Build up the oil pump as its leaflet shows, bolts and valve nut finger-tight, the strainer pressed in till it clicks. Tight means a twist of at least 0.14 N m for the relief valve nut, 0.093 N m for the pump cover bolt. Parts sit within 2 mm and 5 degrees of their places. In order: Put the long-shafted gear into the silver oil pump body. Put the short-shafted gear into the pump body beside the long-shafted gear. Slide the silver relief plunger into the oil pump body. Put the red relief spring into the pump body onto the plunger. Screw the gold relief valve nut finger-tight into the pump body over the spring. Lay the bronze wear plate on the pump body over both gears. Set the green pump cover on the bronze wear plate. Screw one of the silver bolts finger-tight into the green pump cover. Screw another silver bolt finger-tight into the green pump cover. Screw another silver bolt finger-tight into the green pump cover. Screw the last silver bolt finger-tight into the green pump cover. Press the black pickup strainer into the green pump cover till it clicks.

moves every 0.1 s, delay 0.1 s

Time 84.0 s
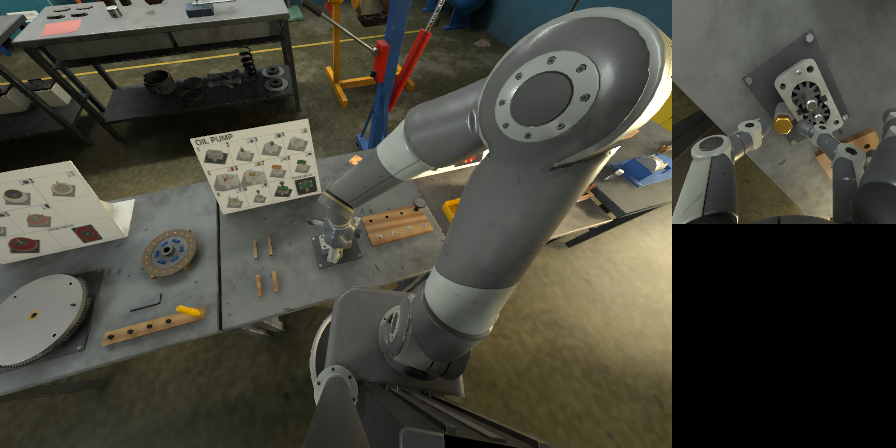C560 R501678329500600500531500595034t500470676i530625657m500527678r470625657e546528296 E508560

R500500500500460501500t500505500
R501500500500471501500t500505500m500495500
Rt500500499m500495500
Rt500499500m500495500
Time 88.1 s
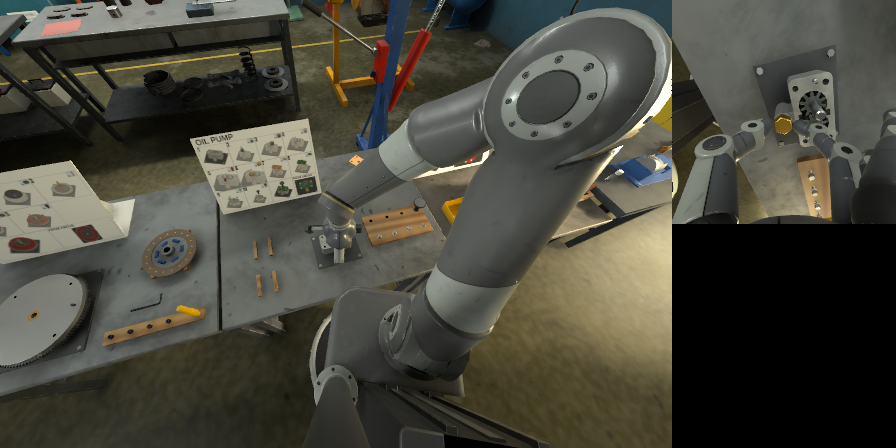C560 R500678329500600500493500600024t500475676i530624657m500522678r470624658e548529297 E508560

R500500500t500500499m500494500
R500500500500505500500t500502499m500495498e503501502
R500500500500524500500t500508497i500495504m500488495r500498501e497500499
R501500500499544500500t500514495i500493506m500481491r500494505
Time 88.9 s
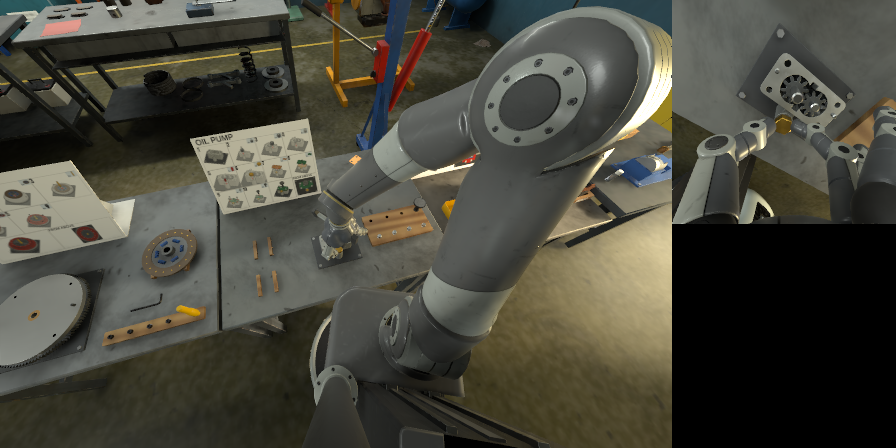C560 R501678329500600499579500561019t500477675i530614665m500519678r470609670e542527293 E508560

R500500500501553500500i500492505
R500499500500553500500i500492505r500500499e492498494
R500500500500553500500i500492505
R500500500500549500500t500513495i500492505r500504498
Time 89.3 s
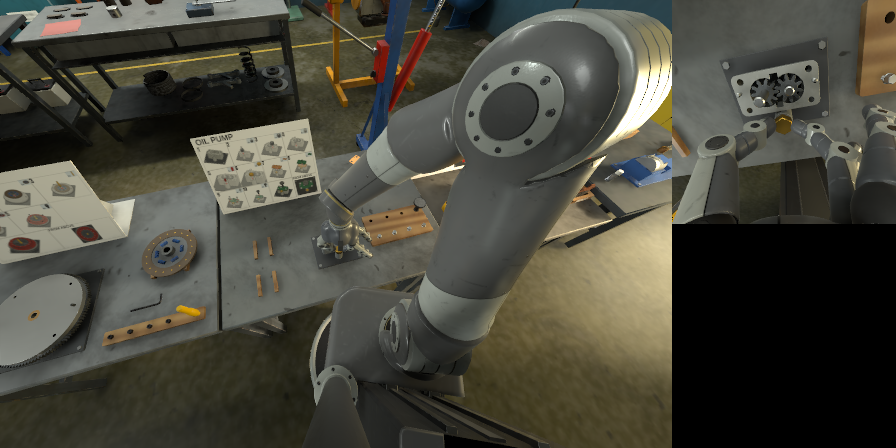C560 R501678328500600500599500483019t500477675i530605671m500519678r470603673e537526290 E508560

R500499500500530500500i500492504
R500499500500510500500
hold
Ri500497501r500499500
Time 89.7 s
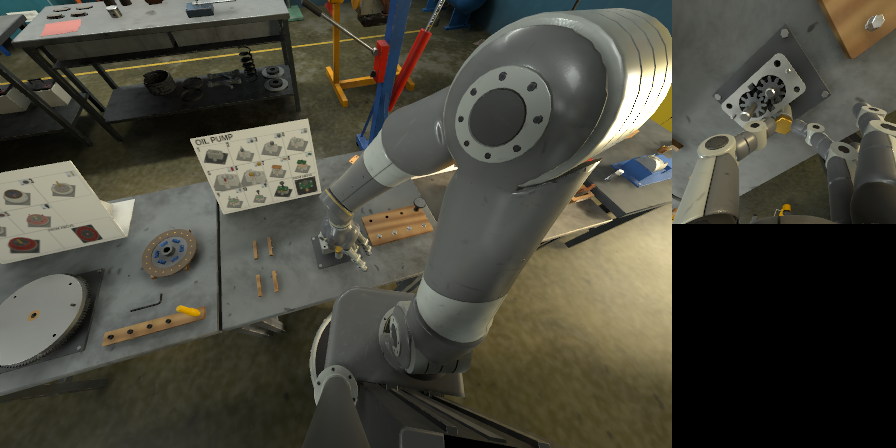C560 R501678329500600500590500457019t500477675i530597675m500519678r470607671e536525289 E508560

Rt500510496m500483493r500499500
Rt500503499i500500501m500494498
R500500500500499500500t500499500i500502499m500501500r500501499
Rt500498500m500502500r500501500
R500500500500495500500t500497500m500503500r500500501
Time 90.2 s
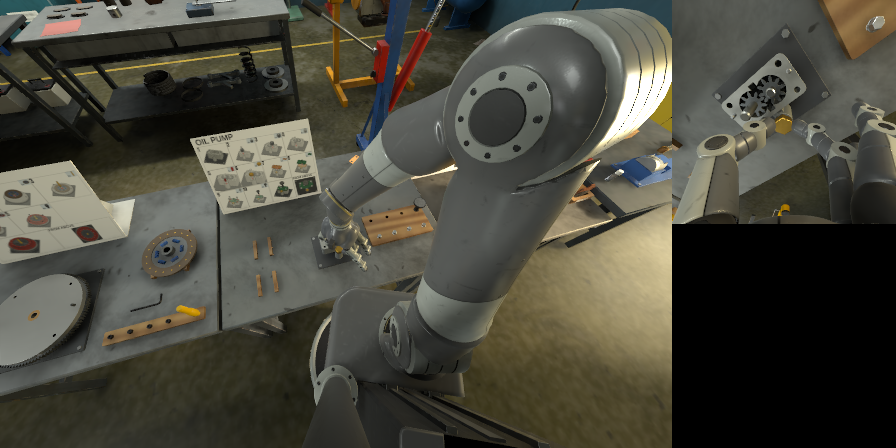C560 R501678329500600500591500458022t500476676i530597675m500521679r470607670e536525289 E508560

R500500500500476500500t500496500m500504500r500500501
R500500500500456500500t500493500i500513493m500507500r500508494
R500500500500448500500t500496500i500517490r500511492e511502507
R500500500500447500500i500516490m500503499r500510493
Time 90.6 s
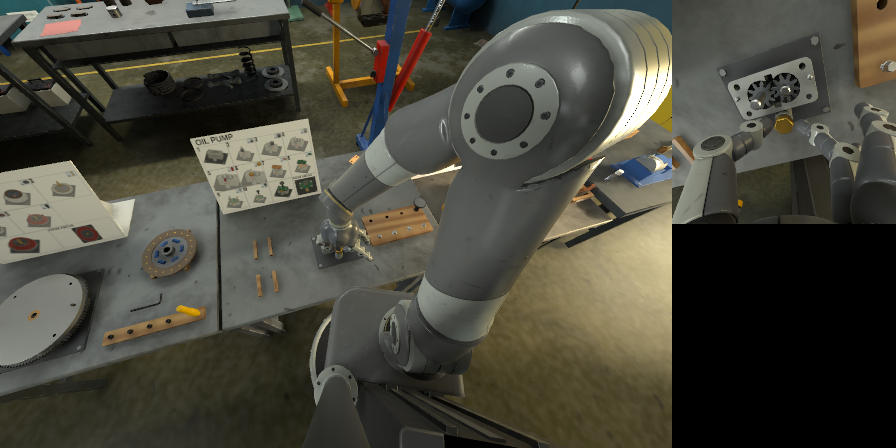C560 R501678329500600500599500513034t500470676i530607670m500527679r470613667e539526291 E508560

R501500501500447500500i500515489r500509492
R500500501500447500500i500511491r500507494
R500500500500447500500i500509493r500507494e515504509
R500500500500450500500i500505496
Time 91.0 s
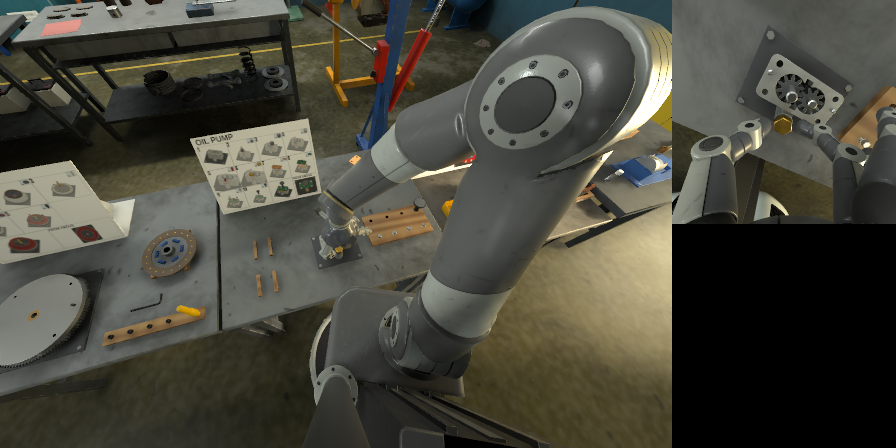C560 R501678329500600500557500582034t500470676i530622659m500528678r470623659e544527294 E508560

R500500500500470500500i500503498
R500500499500491500500
R500500500
hold
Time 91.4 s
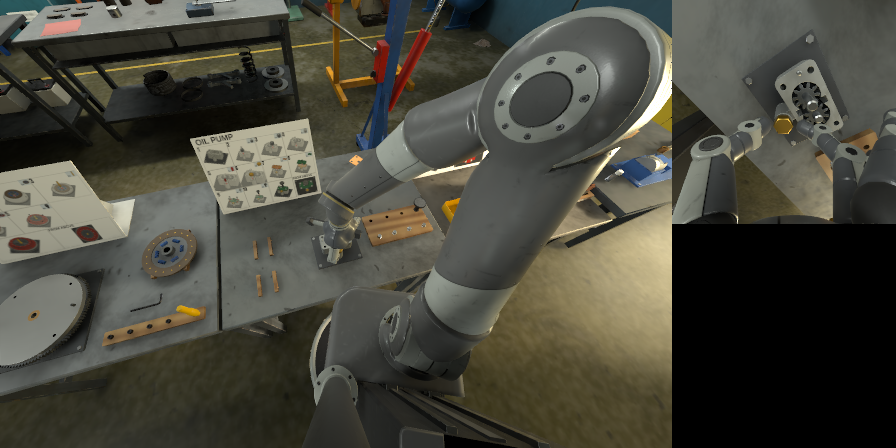C560 R501678329500600500532500595034t500470676i530625657m500528678r470625657e546528296 E508560

R500500500499497500500t500504500m500497500
R500499500499477500500t500505500m500496500
R500499500500460500500
R500500500500471500500t500505500m500496500
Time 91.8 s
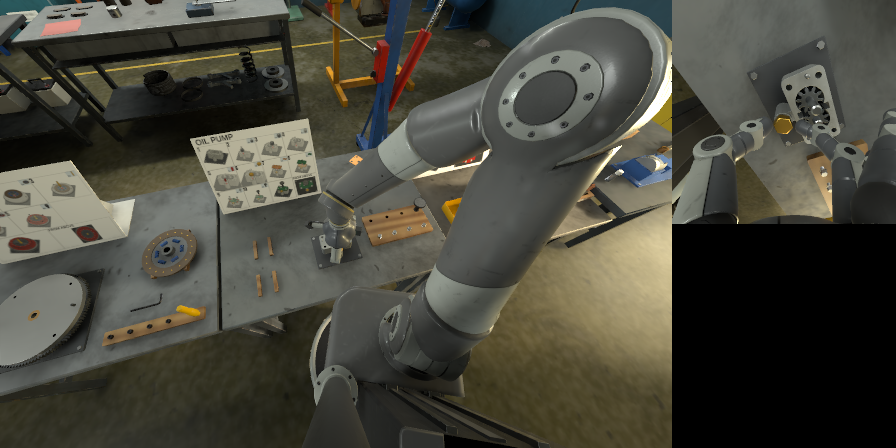C560 R501678329500600500500500600028t500474676i530625657m500525678r470625657e548529297 E508560

Rt500499500m500496500
Rm500496500
R500500500500505500500t500498500m500496500
R501500500500524500500m500496500
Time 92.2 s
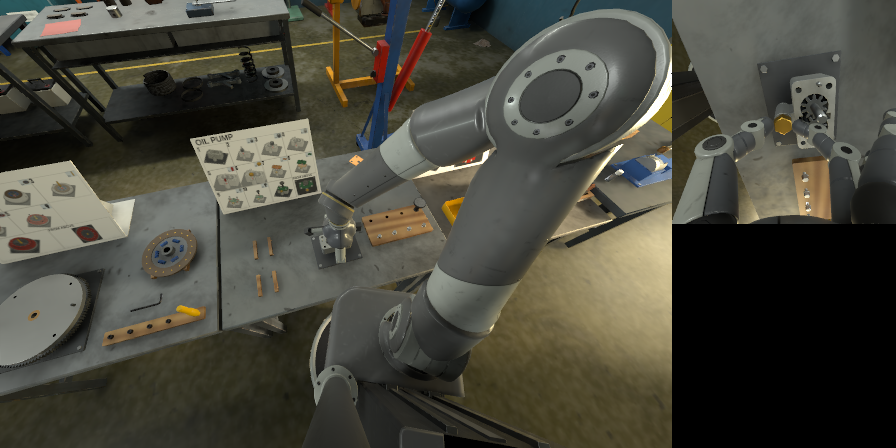C560 R500678329500600500495500600024t500473676i530625657m500521678r470625657e549529298 E508560

R501500500500544500500t500501500m500499500e490496493
R500500499500553500500t500506498i500497502m500492497r500498501
R500500499500554500500t500512496i500494506m500484493r500495505
R500500499500553500500t500515495i500493506m500479491r500492506
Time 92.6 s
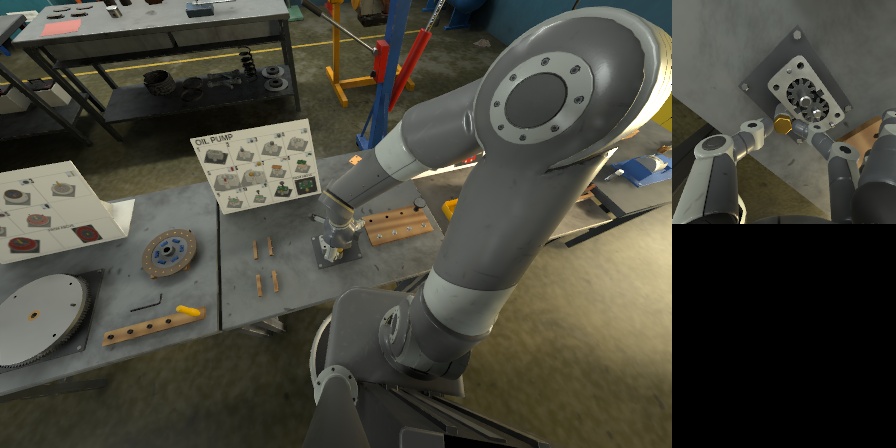C560 R501678329500600499565500576022t500475675i530622659m500520678r470622659e543527294 E508560

R500499499501553500500i500492506r500492506e489497492
R500499499501553500500i500492506m500479492r500492506
R500499500500553500500i500492506r500492506
R500499500500553500500i500492505r500492505
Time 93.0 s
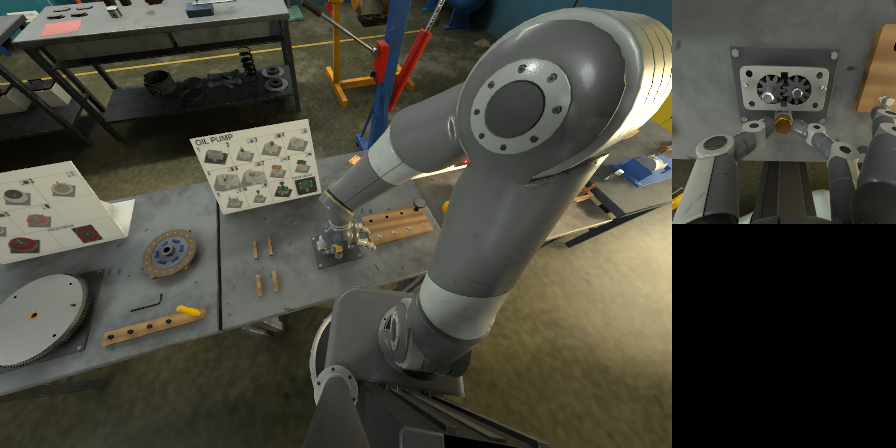C560 R501678329500600500600500504020t500476675i530613666m500520677r470613666e538526291 E508560

R500499500500550500500i500492505m500479491r500492505
R499499500500531500500i500492505r500492505
Ri500492505r500492505
Ri500492504r500492505
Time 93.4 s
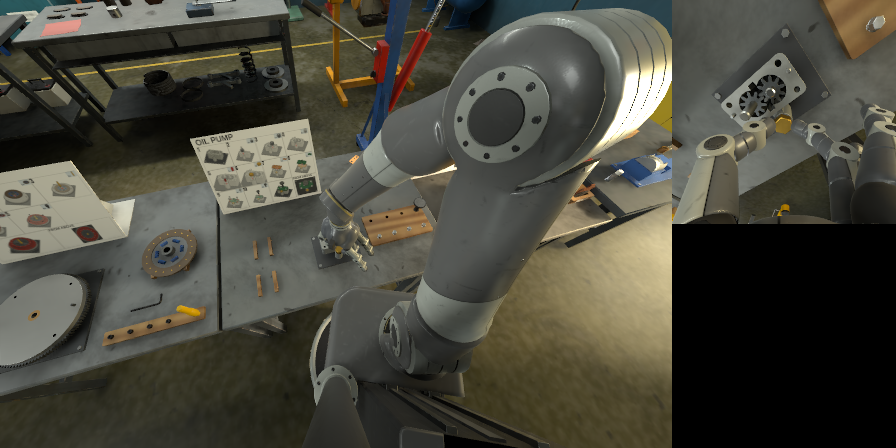C560 R501678328500600500590500456020t500477675i530604672m500520678r470604672e535525289 E508560

hold
Rt500509497i500498501m500483494r500497501
Rt500503499i500503499m500494498r500502499
Rt500499500i500504498m500501500r500504498
Rt500498500m500502500
R500500500500495500500t500496500m500502500
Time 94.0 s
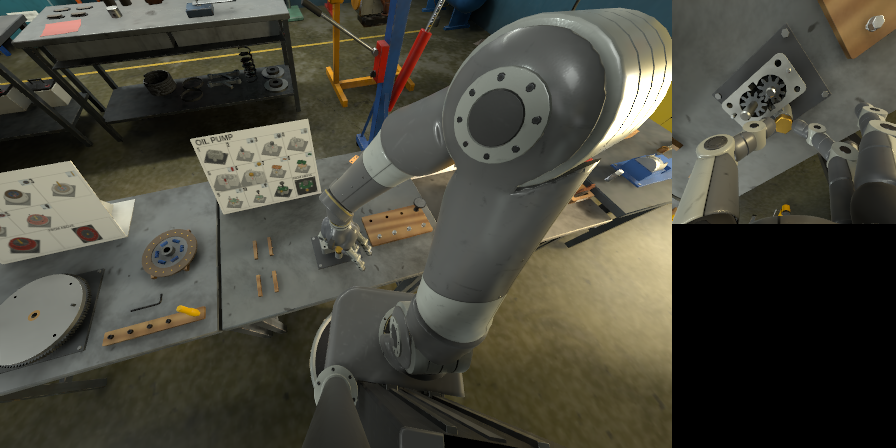C560 R501678328500600500590500457023t500476675i530601674m500522678r470601674e535525289 E508560

R501500500500476500500t500495500m500503499
R501500500500456500500i500511493m500506499r500511493e510502506
R500500500500447500500i500515490m500505500r500514491
R500500501500446500500t500498501i500518488r500515490
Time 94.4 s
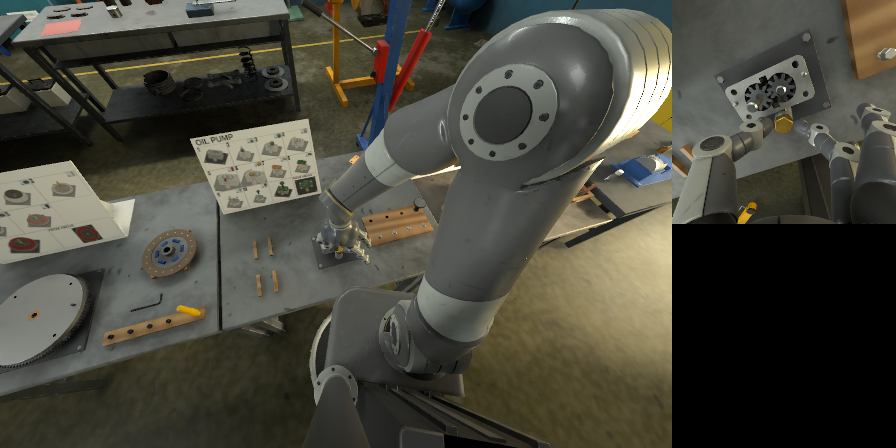C560 R501678329500600500600500502031t500472675i530606670m500526677r470607671e539526291 E508560

R500500500500447500500i500512491r500513490
R500500500500447500500i500509493r500509492e513504508
R500500500500447500500r500507494
R500500501500451500500
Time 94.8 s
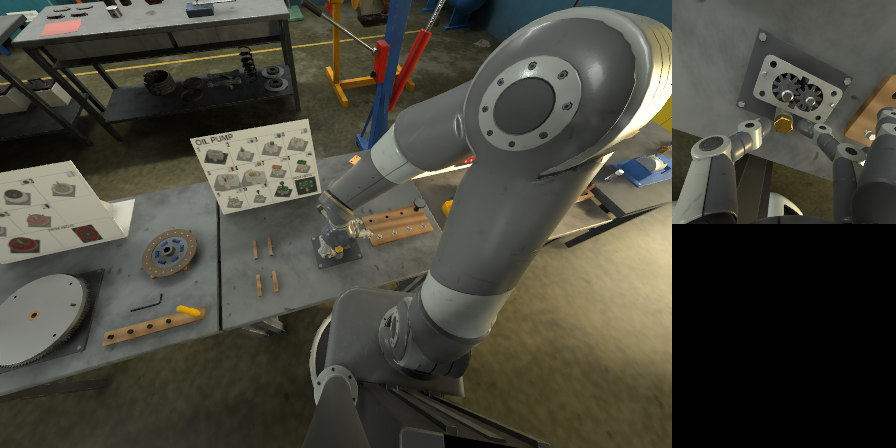C560 R501678329500600500565500576035t500470676i530622659m500528678r470621660e544527294 E508560

R500500500500470500500i500501499
R500500500500490500500
hold
R500500500
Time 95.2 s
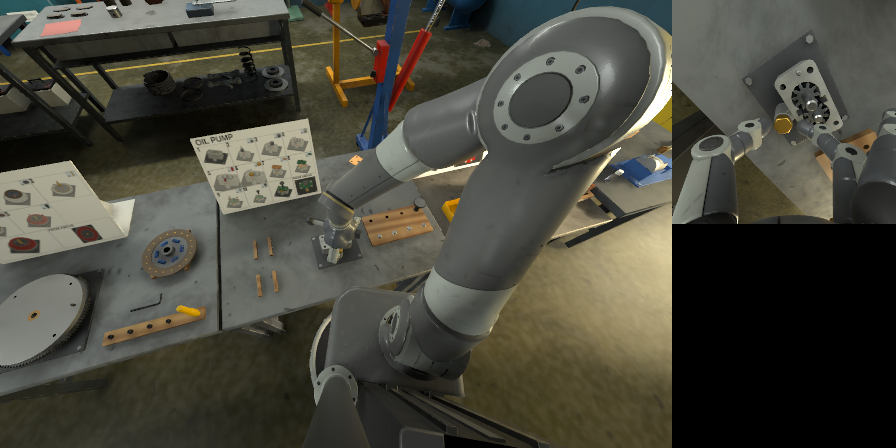C560 R501678329500600500532500595035t500470676i530624657m500528678r470625657e546528295 E508560

R500500500499497500500t500505500m500496500
R500500500499477500500m500495500
R500500500500461500500t500505500e513504508
R500500500500472500500t500506500m500495500
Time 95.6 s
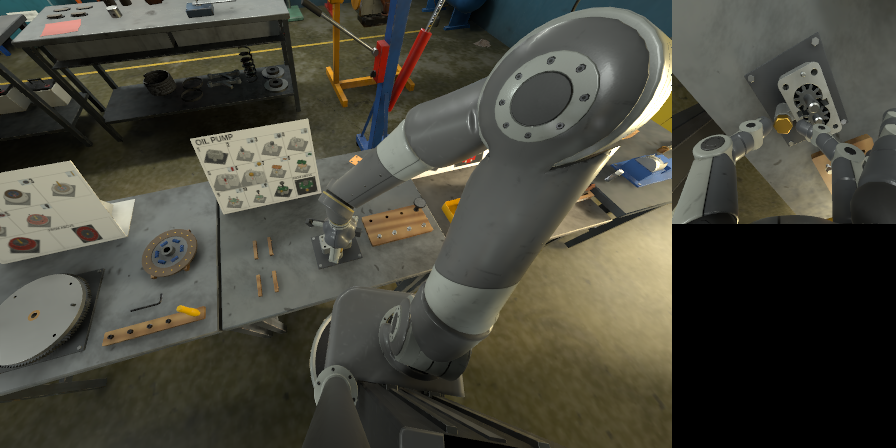C560 R501678329500600500509500600028t500473676i530624657m500525678r470625657e549529297 E508560

R501500500500491500500t500500499m500495500
R500500500t500499500m500495500
R500500500500504500500t500502500m500499500
R500500500500524500500t500508498i500498502m500493497r500499501
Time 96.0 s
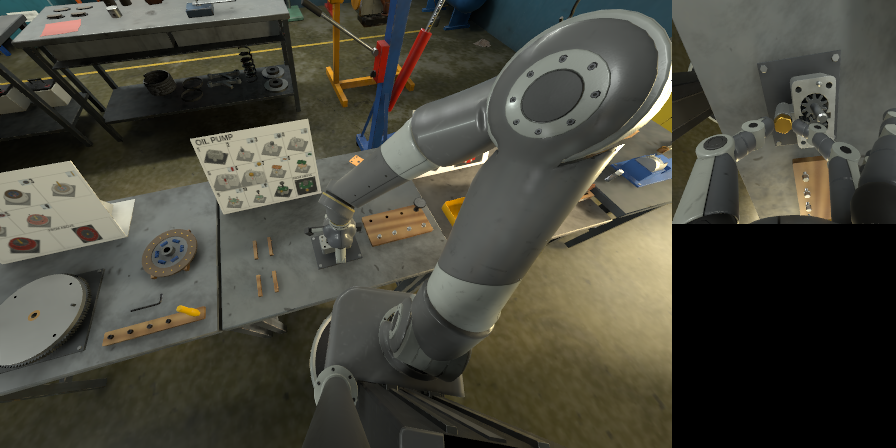C560 R501678329500600500493500600024t500474676i530624657m500521678r470625657e549529298 E508560

R500500500500544500500t500513496i500493506m500485494r500495505
R500500500500552500500t500515495m500481492r500491508
R500500500500554500500t500515494i500493506m500479491r500491507
R500499500500554500500i500492506r500492506e489497492
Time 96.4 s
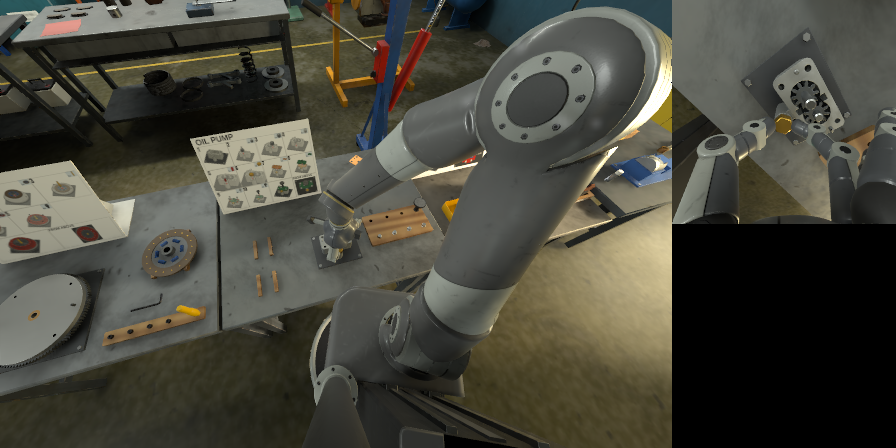C560 R501678329500600499556501583020t500476676i530619662m500520677r470619662e543527294 E508560

R500499500501553500500t500514495i500492506r500492506
R500499500501553499500i500492506r500492505
R500499500500554499500i500492505r500492505
R500499500500553500500
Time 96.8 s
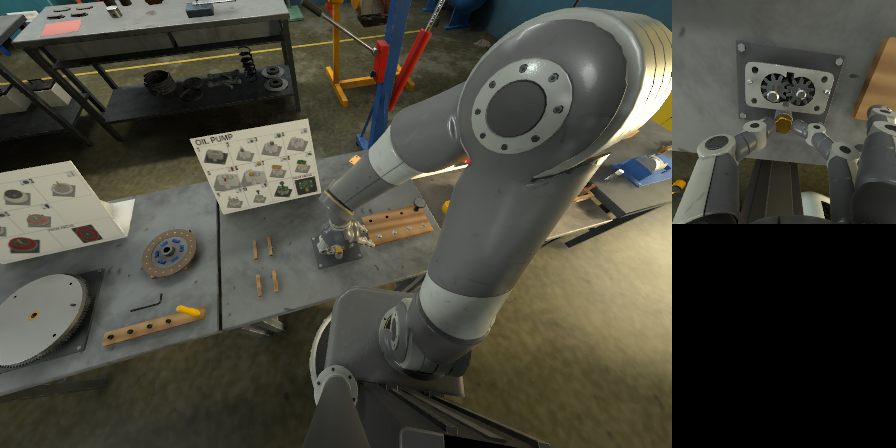C560 R501678329500600500599500514020t500477675i530611668m500520677r470609669e538526291 E508560

R500499500500549500500i500498501r500493504
R500499500500530500500i500496502r500493504
R500499501500510500500i500495503
Rr500496502
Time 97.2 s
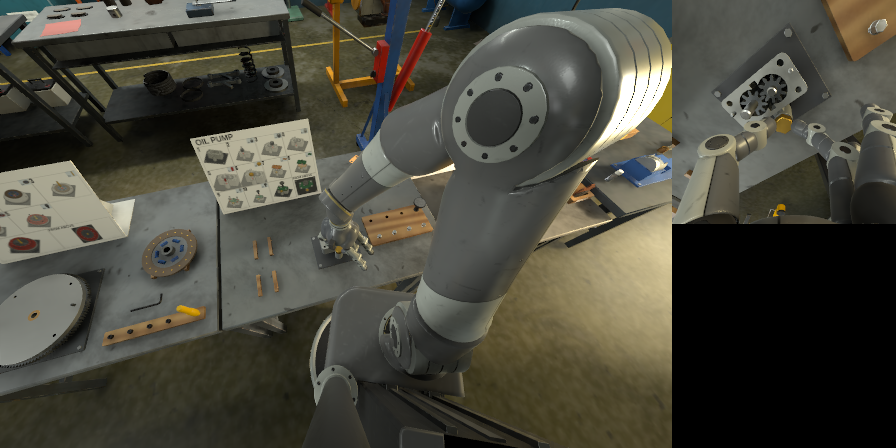C560 R501678328500600500590500457019t500477675i530605672m500520677r470601674e535525289 E508560

hold
Rt500510496m500484494
Rt500503499i500501499m500495498r500501500
Rt500499500m500501500e503500501
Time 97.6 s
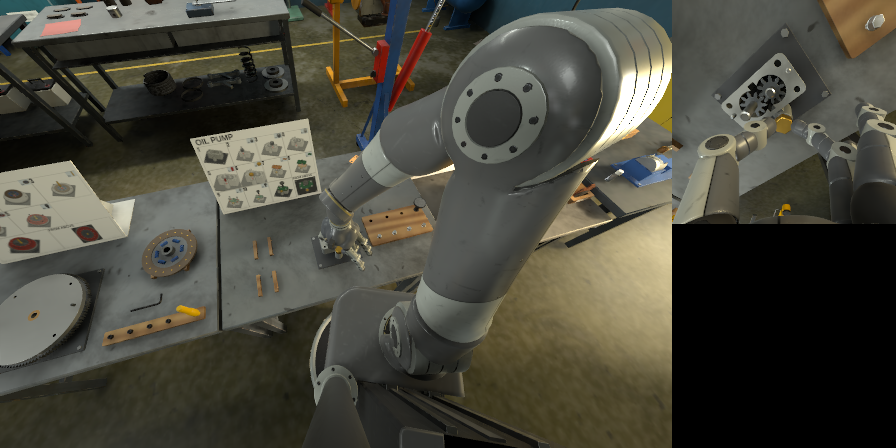C560 R501678329500600500590500457020t500477675i530601674m500520678r470599675e535525289 E508560

R500500500500499500500t500498500m500502500
R500500500500495500500t500496500m500503500
R500500500500476500500t500495500m500504500
R501500500500456500500t500495500i500511493m500505500r500511493
